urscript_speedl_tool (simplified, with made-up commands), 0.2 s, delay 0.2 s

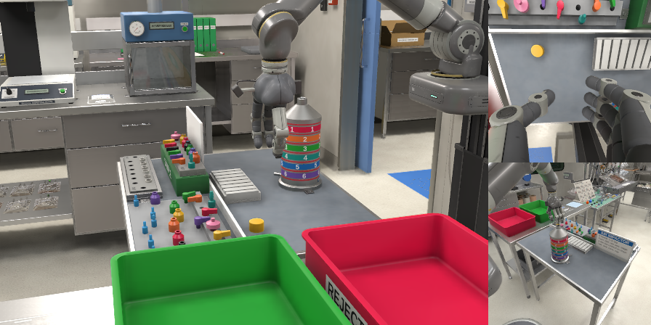R 67 356 1280, 0 100 7, -20 -7 98, 49, tips 0 -37 176, 30 35 178, 0 35 178, -30 35 178. Base. Camera 539, 0 30 95, 100 1 0

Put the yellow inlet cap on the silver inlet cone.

speedl(in_tool([0.086, -0.138, 0.159, 0.01, -0.01, 0.05]), a=5)
rq_move(172)
set_thumb([0.000, 0.000, 0.000])
set_index([0.000, 0.000, 0.000])
set_middle([0.000, 0.000, 0.000])
set_ring([0.000, 0.000, 0.000])
set_base([0.000, 0.000, 0.00])
